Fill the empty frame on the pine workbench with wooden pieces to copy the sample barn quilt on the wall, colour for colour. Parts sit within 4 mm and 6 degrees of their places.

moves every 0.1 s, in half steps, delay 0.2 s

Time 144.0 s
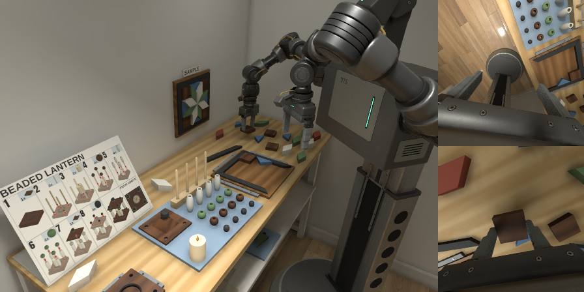C528 R543680634500600500572500570058e588573648 L564614479500600500469500595110e566525420

R471500380499492499500
R467500378500492500500
R468500380500490500500
R471500380500490500500
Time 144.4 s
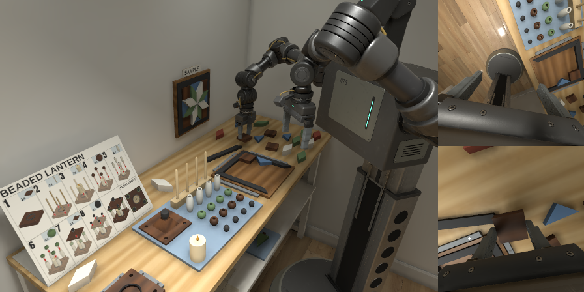C528 R537680609500600500567500574058e572580644 L565614479500600500469500595110e566524420

R470500378499492499500e395530442
R470498378499492499500e394530429
R468498380500490500500e396528419
R472502379500490500500e398522409
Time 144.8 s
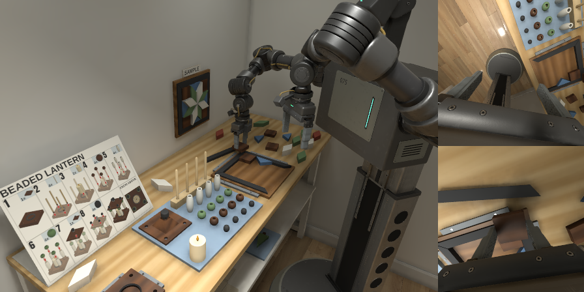C528 R530680585500600500562500578058e551587632 L565614479500600500470500595110e566524420

R471500386500492500500e402502403
R473498394500492500500e409480399
R478502411500494500500e429480411
R483508434500494500500e453494434
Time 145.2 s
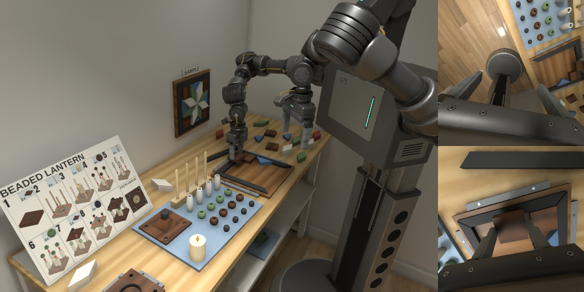C528 R524680560500600500557500582058e531588613 L564614479500600500470500595110e566524420

R492512461e476504462
R495514483
R499510496
hold
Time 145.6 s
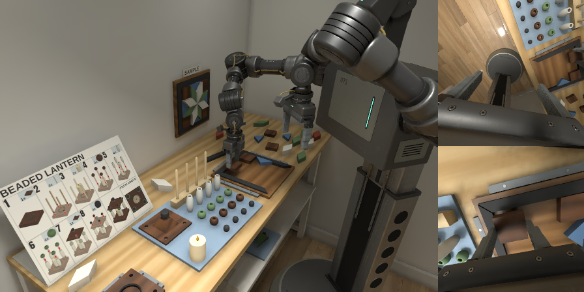C528 R521682548501600500554499584058e524588603 L564614479500600500470500595110e566524420

hold
hold
hold
R499506499
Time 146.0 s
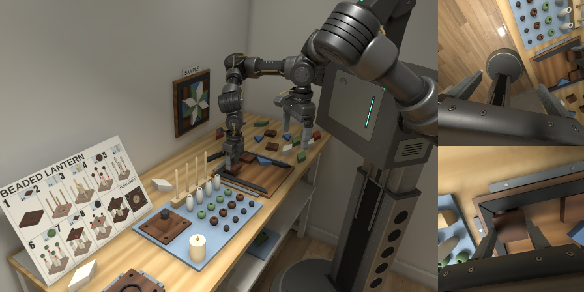C528 R521683548500600500554500584058e524588603 L564614479500600500470500595110e566524420

R499512499
R500518500
R500522500
R500522500
